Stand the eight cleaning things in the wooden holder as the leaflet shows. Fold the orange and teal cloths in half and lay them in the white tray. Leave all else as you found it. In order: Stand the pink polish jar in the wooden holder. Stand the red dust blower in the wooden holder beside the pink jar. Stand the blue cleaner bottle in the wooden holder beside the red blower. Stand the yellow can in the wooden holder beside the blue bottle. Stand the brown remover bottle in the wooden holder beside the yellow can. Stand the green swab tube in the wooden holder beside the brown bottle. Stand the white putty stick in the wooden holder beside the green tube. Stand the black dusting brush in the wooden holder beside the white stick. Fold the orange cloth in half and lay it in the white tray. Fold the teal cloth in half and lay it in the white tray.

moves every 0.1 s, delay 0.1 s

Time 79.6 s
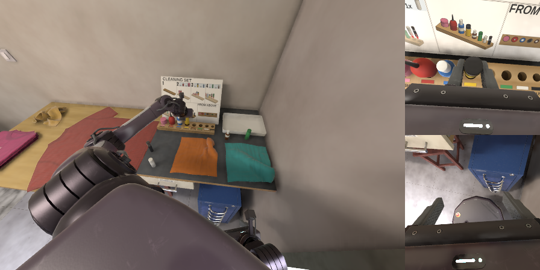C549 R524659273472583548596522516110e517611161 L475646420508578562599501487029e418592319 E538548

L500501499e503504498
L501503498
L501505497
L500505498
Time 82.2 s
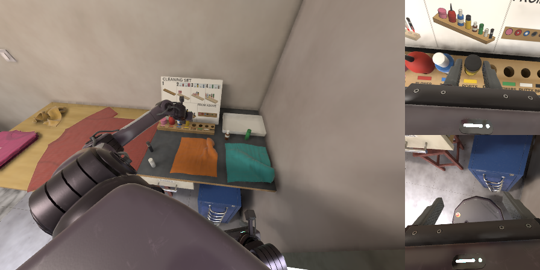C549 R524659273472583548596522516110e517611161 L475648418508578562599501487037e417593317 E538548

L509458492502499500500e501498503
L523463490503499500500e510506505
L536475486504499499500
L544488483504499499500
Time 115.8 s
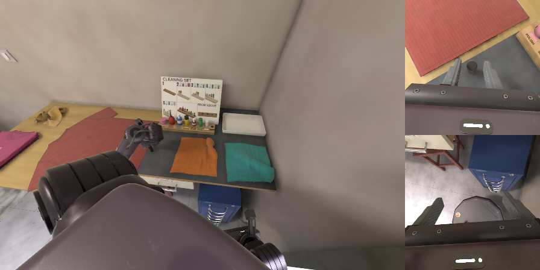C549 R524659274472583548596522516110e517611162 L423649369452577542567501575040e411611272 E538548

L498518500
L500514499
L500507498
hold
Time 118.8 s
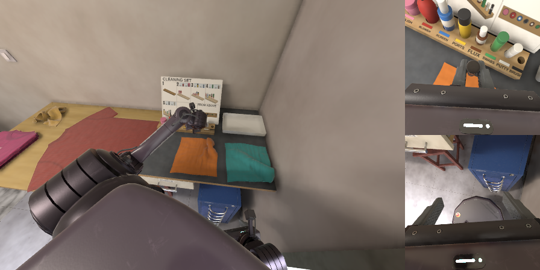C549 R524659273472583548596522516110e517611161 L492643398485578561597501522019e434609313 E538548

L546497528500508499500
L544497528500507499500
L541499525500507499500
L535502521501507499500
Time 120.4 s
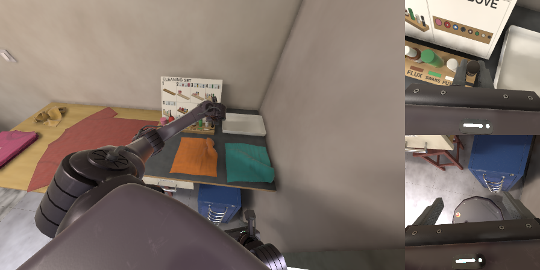C549 R523659273472583548596522516110e517611161 L517648415495578562600500508019e450598328 E538548

L500501498
L500503499
L500504499
L500504499
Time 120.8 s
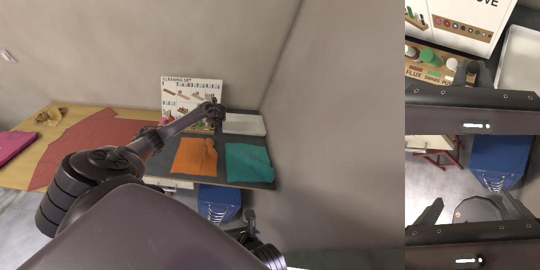C549 R523659273472583548596522516110e517611161 L517649415495578562600500508019e450598328 E538548

L500504500
L501505499
L501504498
L500504498
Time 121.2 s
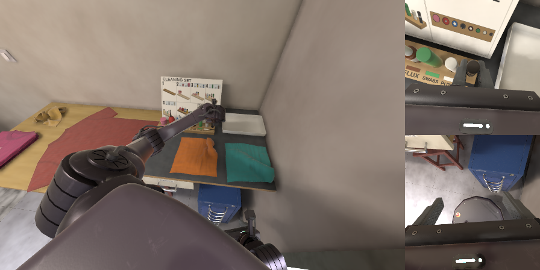C549 R523659273472583548596522516110e517611161 L517652415495578562600501508019e450598328 E538548

L500504499
L500505499
L501504498
hold
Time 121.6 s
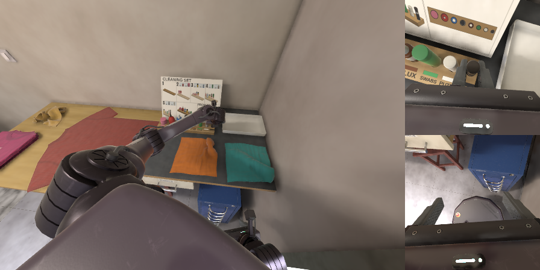C549 R523659273472583548596522516110e517611161 L517654415495578563600500508019e450598328 E538548

L500501498
hold
hold
L500499499
hold
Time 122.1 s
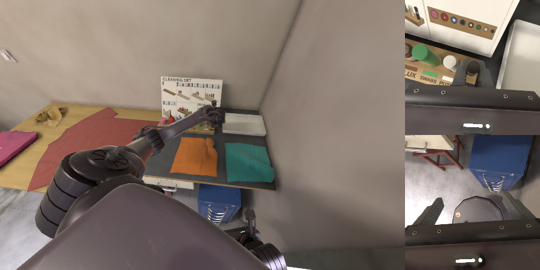C549 R523659273472583548596522516110e517611161 L517654415495578563600500508019e450598328 E538548

hold
hold
L500499498501500500510
L500499498500500500507
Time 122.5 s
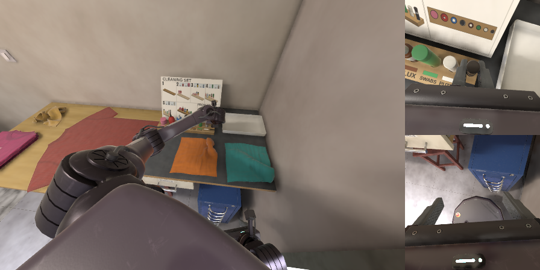C549 R523659273472583548596522516110e517611161 L517654415495578563600500508019e450598328 E538548

L500499499500500500500
hold
hold
L501492495500500500500
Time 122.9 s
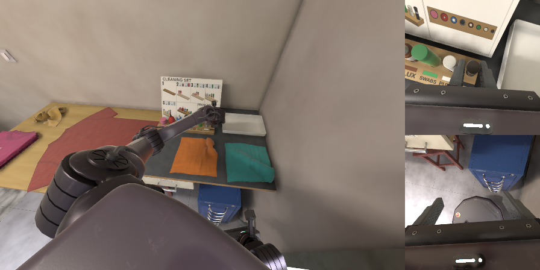C549 R523659273472583548596522516110e517611161 L517654415495578563600500508026e450598328 E538548

L502482489
L501471488500501500500
L501461491500502500500
L500455494500504500500
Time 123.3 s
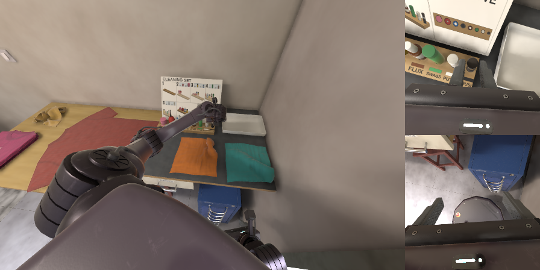C549 R523659273472583548596522516110e517611161 L518642411496578563600500506026e449599327 E538548

L499452494500505500508
L492459487501508500500
L484471477501512500500
L475483469502514500500e480520477
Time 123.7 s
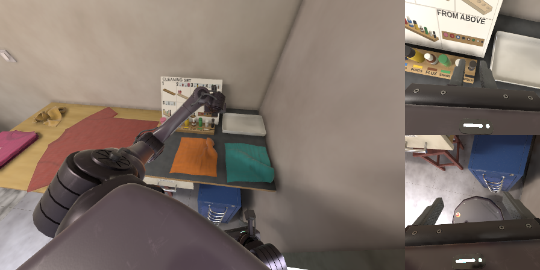C549 R523659273472583548596523516110e517611161 L515627407503577564600500496028e449601325 E538548

L471493463502514499500e469518473
L470498460502515499500e459510472
L469499460502515500500e451503470
L469501460502515500500e441490470
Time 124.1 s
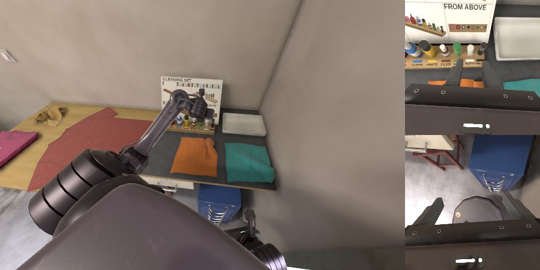C549 R523659273472583548596522516110e517611161 L501623390520574564596499471034e430609311 E538548

L471500460501516499500e440484465
L473500459501517499500e453491454
L474501460502516499500e468500444
L479505469502514500500e482504448
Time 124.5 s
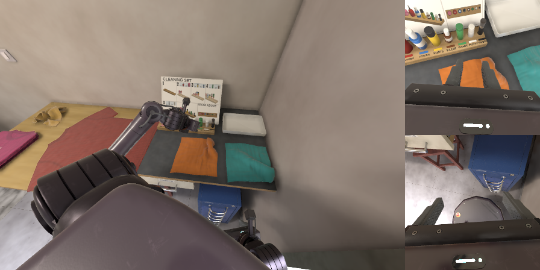C549 R524659273472583548596522516110e517611162 L488624373536572559586499449034e409605290 E538548

L487509481502512500500
L494509491501507500500
hold
L500500499
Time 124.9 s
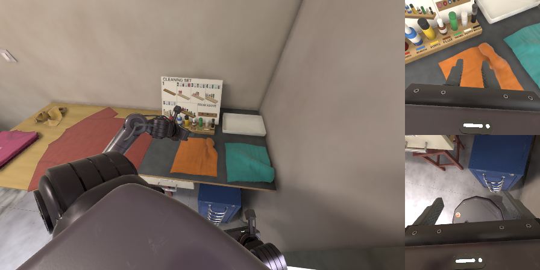C548 R524659274472583548596522516110e517611162 L484627368543571556579500439034e407607279 E538548

L500499499500500500500
L500499498
hold
R500503498e500504500 L501503498e500504500
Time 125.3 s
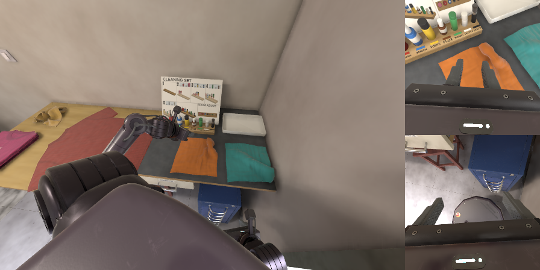C549 R524659274472583548596522516110e517611162 L484627368543571556579500439034e407607279 E538548

R500510499e500510500 L501509499e500510500
R501515499e500516500 L500514499e500516500
R501514499e500516500 L500514499e500516500
R500508499e500510500 L500508499e500510501
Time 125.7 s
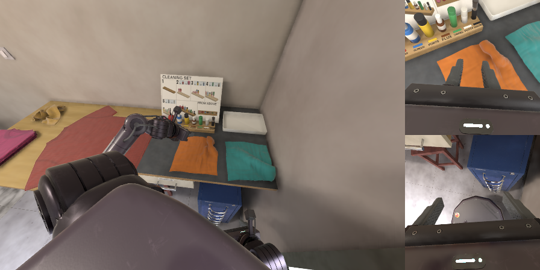C549 R524659273472583548596522516110e517611162 L484627368543571556579500439034e407607279 E538548

hold
hold
hold
hold
hold
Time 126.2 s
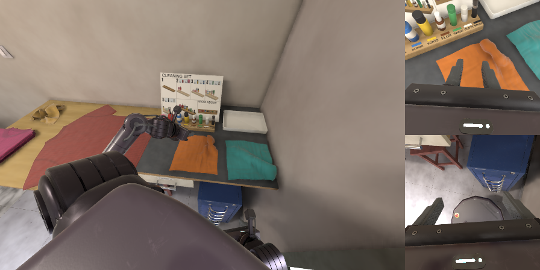C549 R524659274472583548596522516110e517611162 L484627368543571556579500439034e407607279 E538548

B501501505
B503502517
B506504533
B508506547
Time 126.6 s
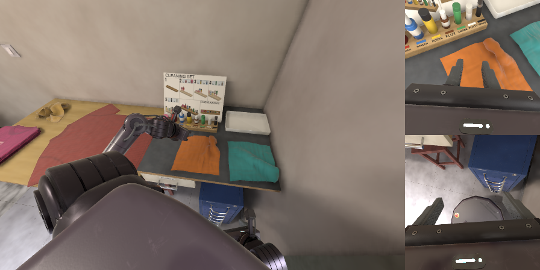C548 R523659274472583548596522516110e517611163 L484627368543571556579500439034e407607280 E538548

B510508558
L500500499 B512509565
B512509567
B511509566
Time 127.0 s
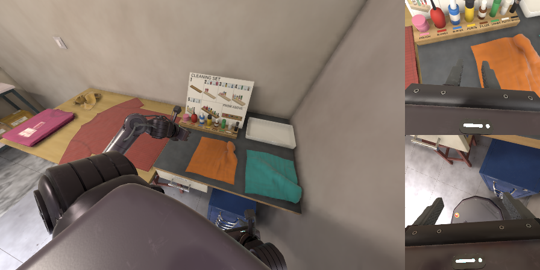C549 R524659273472583548596522516110e517611162 L484627368543571556579500439034e407607279 E538548

B510508560
B509507550
B507505537
B504503521
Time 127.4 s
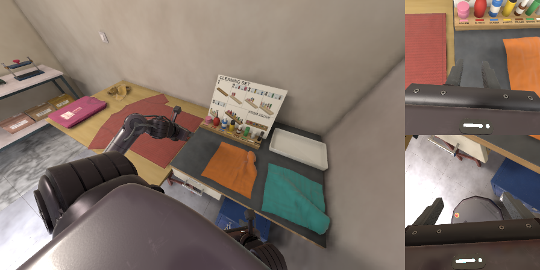C549 R524659273472583548596522516110e517611162 L484627368543571556579500439034e407607279 E538548

hold
hold
R509496507503503498460 L506503489500501500503 B500500500
R518494518507507496460 L511509480500502501500
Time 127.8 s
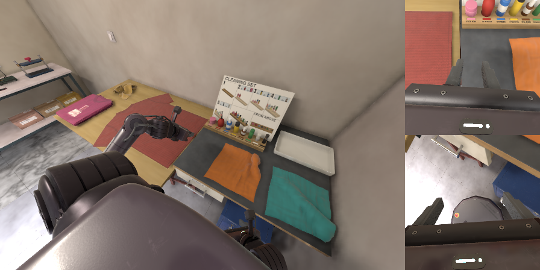C548 R525658275474583550597521515110e519612162 L485628366543571555579500439034e408607278 E538548

R525492525509509495460 L516515472499504501500
R529490528510510494500 L521518465499505501500
R530489528511511493500 L522519462499505501500
R530489527512511493460 L522518461499504501500e506503468
